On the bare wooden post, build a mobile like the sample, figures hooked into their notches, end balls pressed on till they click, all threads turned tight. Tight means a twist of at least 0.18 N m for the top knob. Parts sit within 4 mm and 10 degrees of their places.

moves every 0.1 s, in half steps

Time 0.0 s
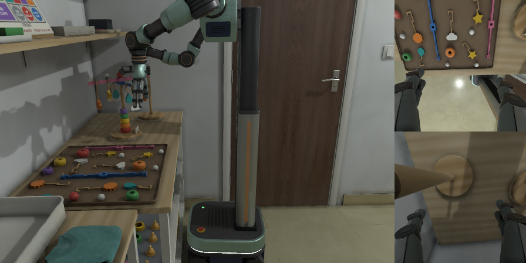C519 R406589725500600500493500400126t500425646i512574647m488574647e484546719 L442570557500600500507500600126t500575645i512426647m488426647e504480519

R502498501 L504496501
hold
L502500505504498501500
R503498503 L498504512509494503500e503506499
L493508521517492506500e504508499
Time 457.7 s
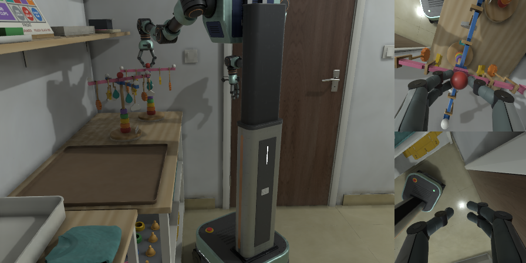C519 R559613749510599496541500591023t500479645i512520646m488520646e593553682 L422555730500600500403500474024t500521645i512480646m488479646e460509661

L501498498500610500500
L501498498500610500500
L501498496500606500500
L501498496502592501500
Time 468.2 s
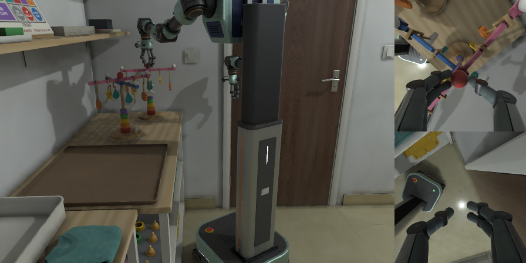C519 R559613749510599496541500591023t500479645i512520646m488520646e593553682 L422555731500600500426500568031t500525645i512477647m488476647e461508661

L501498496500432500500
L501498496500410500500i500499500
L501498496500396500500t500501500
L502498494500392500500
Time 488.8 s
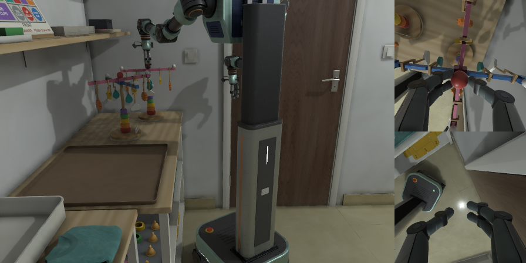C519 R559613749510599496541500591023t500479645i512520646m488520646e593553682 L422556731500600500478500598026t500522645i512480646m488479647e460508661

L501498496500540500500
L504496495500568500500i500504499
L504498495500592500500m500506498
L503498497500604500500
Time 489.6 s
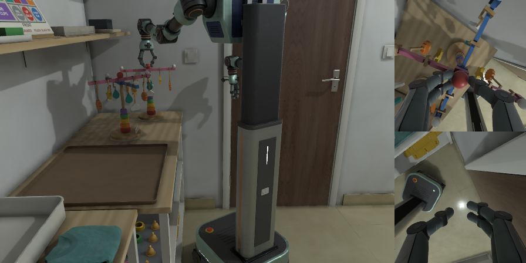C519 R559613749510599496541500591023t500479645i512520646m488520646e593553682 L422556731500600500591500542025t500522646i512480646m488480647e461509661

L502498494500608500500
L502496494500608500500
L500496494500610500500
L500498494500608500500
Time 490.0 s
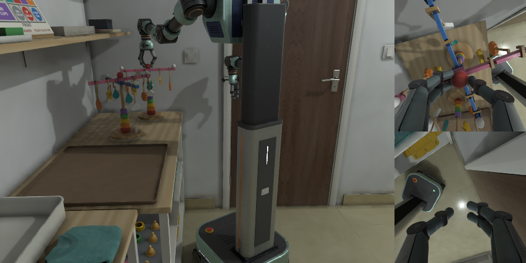C519 R559613749510599496541500591023t500479645i512520646m488520646e593553682 L422556731500600500593500463025t500522646i512480646m488479647e461509661

L500498494502608501500
L499496496502608501500
L499496496500610500500
L499498496500612500500
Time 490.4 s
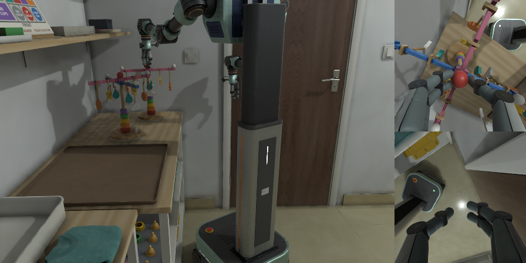C519 R559613749510599496541500591023t500479645i512520646m488520646e593553682 L422556730500600500539500408025t500522646i512480646m488479647e461509661

L499498496500612500500
L499496496500610500500
L501498498500612500500
L503500497500612500500i500507498m500503499
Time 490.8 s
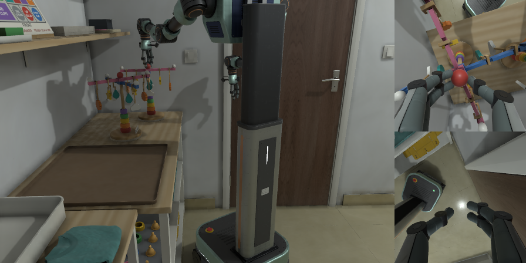C519 R559613749510599496541500591023t500479645i512520646m488520646e593553682 L421555730500600500461500408024t500521646i512479647m488482646e460508661

L504500495500612500500i500506499m500501500
L504500495500612500500
L504498495500462500500
Lm500503499
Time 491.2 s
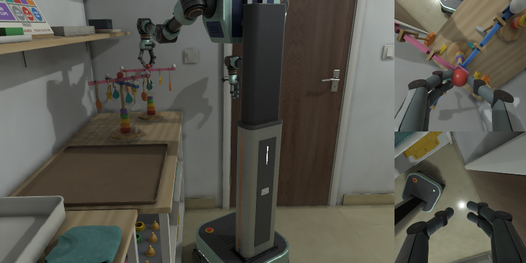C519 R559613749510599496541500591023t500479645i512520646m488520646e593553682 L422555730500600500435500424024t500521646i512480647m488480647e460508661

L501498496500436500500m500504499
hold
hold
hold
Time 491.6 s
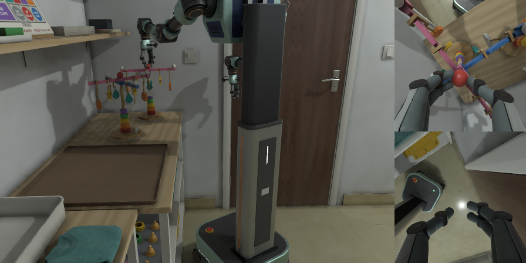C519 R559613749510599496541500591023t500479645i512520646m488520646e593553682 L422555730500600500448500414023t500521646i512481647m488480647e460508661

hold
hold
hold
hold
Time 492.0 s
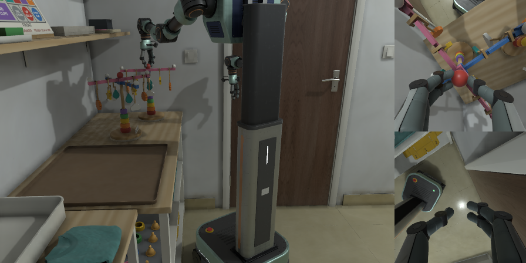C519 R559613749510599496541500591023t500479645i512520646m488520646e592553682 L422555730500600500448500414023t500521646i512481647m488480647e460508661

hold
hold
hold
hold
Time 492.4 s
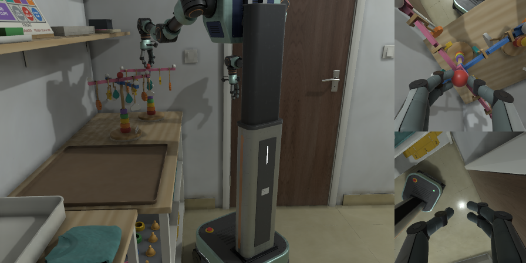C519 R559613749510599496541500591023t500479645i512520646m488520646e592553682 L422555730500600500448500414023t500521646i512481647m488480647e460508661

Lt500493497m500506498
Lt500483494i500512496m500514496
Lt500473486i500521491m500522491
Lt500467482i500525488m500527488
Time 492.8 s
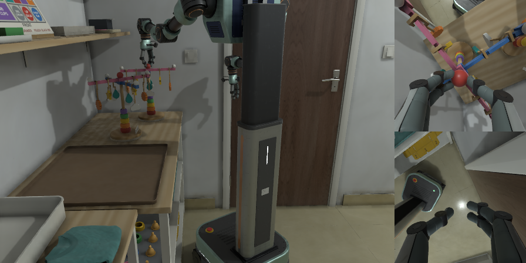C519 R559613749510599496541500591023t500479645i512520646m488520646e592553682 L422555730500600500448500414020t500519645i512482646m488482646e460508661

hold
Li500525489
hold
L501502498
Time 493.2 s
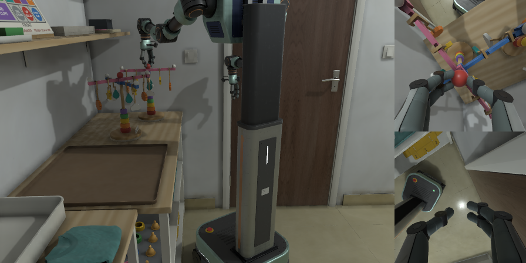C519 R559613749510599496541500591023t500479645i512520646m488520646e592553682 L422555730500600500449500414020t500519645i512482646m488482646e460508661

L501504498
L501508498
L501512498
L499518497500508500500
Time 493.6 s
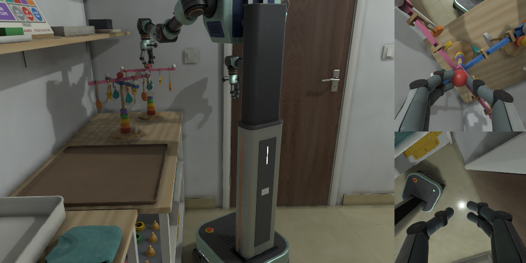C519 R560613749510599496541500591023t500479645i512520646m488520646e592553682 L422555730499600501448500414020t500519644i512482646m488482646e460508661

L499524497500518500500
L499524497498526499500
L499524497498528499500
L501524498499528497500
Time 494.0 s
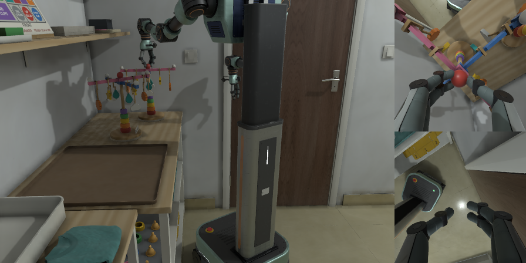C519 R560613749510599496541500591023t500479645i512520646m488520646e592553682 L422555730499600501434501424020t500519644i512482646m488482646e460508661

L501524498499528497500
L501524498496524499500
L501524498496518499500
L501524498498512499500
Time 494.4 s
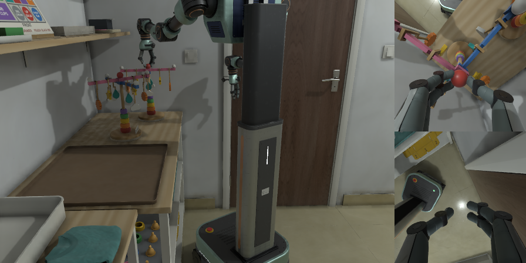C519 R560613749510599496541500591023t500479645i512520646m488520646e592553682 L422555730500600501425500434020t500519644i512482646m488482646e460507661

hold
hold
L499512497t500472486i500522491m500522491
L499502497t500488495i500510497m500510497
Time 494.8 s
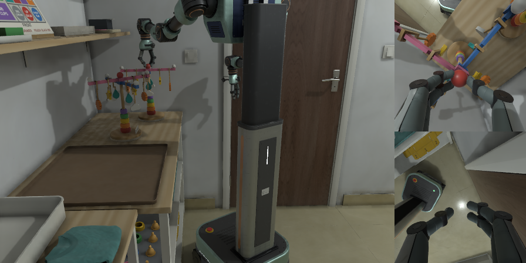C519 R560613749510599496541500591023t500479645i512520646m488520646e592553682 L422555730500600501424501435020t500519644i512482646m488482646e460507661

L499500497t500501500i500499500m500499500
Lt500502500i500499500m500498500
Lt500502500i500497500m500497500
Lt500503500i500497500m500496500
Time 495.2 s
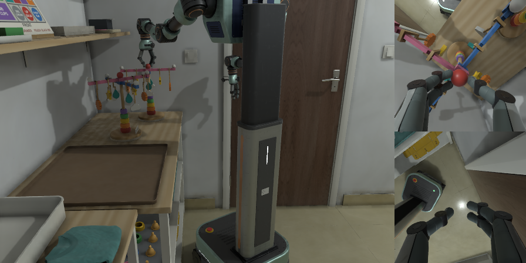C519 R559613749510599496541500591023t500479645i512520646m488520646e592553682 L421555731500600500424500435026t500522645i512478646m488479646e460508661

Lt500508500i500492500m500492500
Lt500508500i500492500m500491500
Lm500494500
L503496497t500502500i500498500m500498500
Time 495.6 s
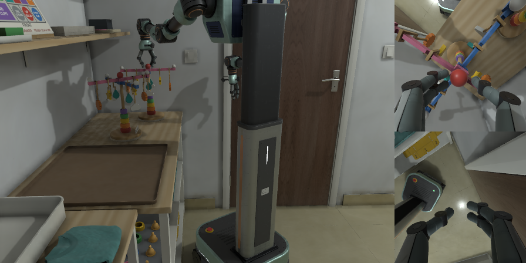C519 R559613749510599496541500591023t500479645i512520646m488520646e593553682 L421555731500600500423500436042t500530645i512470646m488471646e460508661

L503490497
L501480496
L501462496t500500501
L501450496504500501500
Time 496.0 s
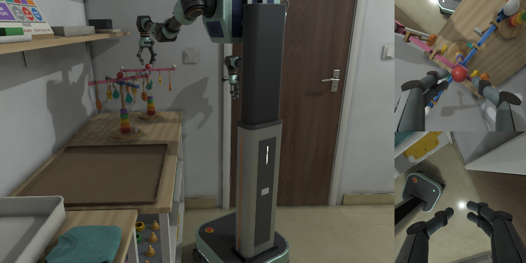C519 R559613749510599496541500591023t500479645i512520646m488520646e593553682 L421550731500600501423500436042t500530645i512471646m488471646e460507661

L501450498508500503500
L501460498513502505500
L498476499523504508500
L497492497530506511500
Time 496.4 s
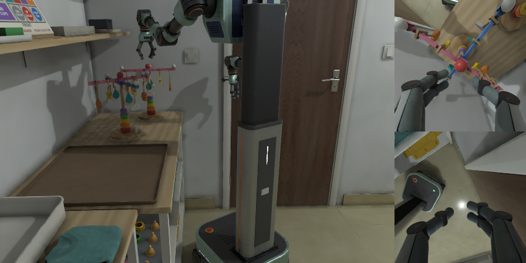C519 R559613749510599496541500591023t500479645i512520646m488520646e593553682 L421543731495599514422505438042t500530646i512471646m488471646e460512659

L496502492536506513500
L495504490537506515500
L497506484541504521500
L500504481545504524500
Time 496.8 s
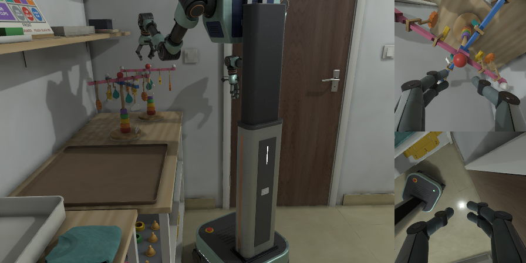C519 R559613749510599496541500591023t500479645i512520646m488520646e593553682 L420544730484589542419512443042t500530646i512471646m488471646e464529648

L503500473546502527500
L506492466548500527500
L511486455549498530500
L517480446549496530500
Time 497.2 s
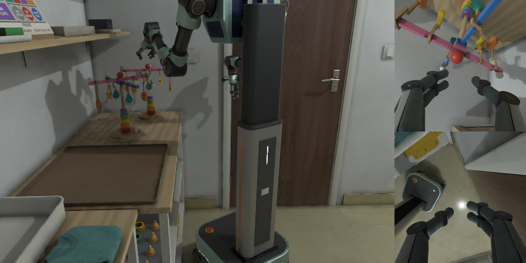C519 R559613749510599496541500591023t500479645i512520646m488520646e593553682 L421542723467565569416513447042t500530646i512471646m488471646e472547628

L524474438547496529500
L531470430547496529500
L536464421543496528500
L540460416540496525500
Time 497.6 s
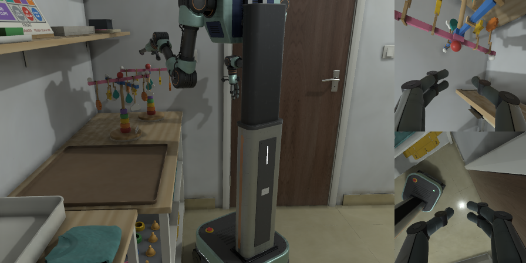C519 R559613749510599496541500591023t500479645i512520646m488520646e592553682 L427534708455531583415513449042t500530646i512471646m488471646e484556601

L544460418534496523500
L542464422529498521500
L534472440522498516500
L522482461513500511500
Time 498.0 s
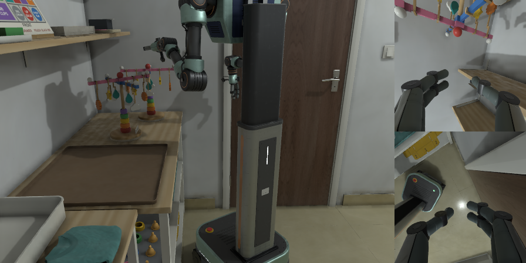C519 R559613749510599496541500591023t500479645i512520646m488520646e592553682 L435527694451509586414511450042t500530646i512471646m488471646e495555579

L510490482
hold
hold
L501500498
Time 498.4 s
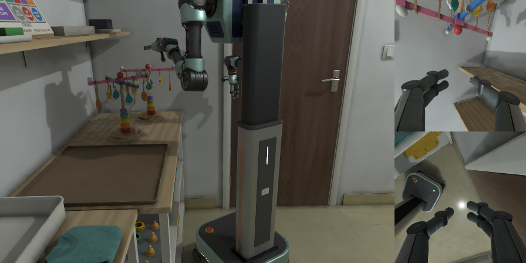C519 R559613749510599496541500591023t500479645i512520646m488520646e592553682 L436526693451507587414510450042t500530646i512471646m488471646e496555576

hold
hold
hold
hold
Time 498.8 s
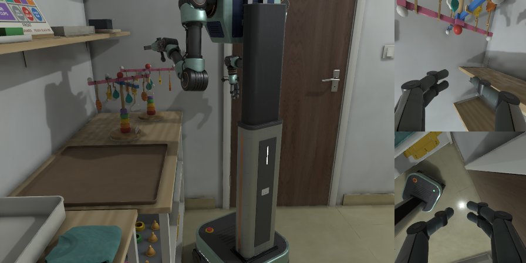C519 R559613749510599496541500591023t500479645i512520646m488520646e592553682 L436526692451507587414510450042t500530646i512471646m488471646e496554576

hold
hold
hold
hold
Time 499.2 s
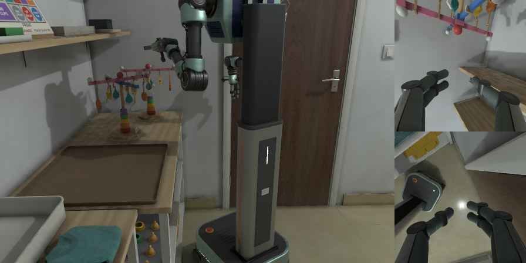C519 R559613749510599496541500591023t500479645i512520646m488520646e592553682 L436526693451507587414510450042t500530646i512471646m488471646e496554576

hold
hold
hold
hold
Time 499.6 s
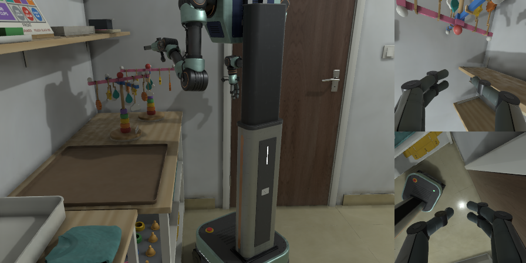C519 R559613749510599496541500591023t500479645i512520646m488520646e592553682 L436526692451507587414510450042t500530646i512471646m488471646e496554576

done
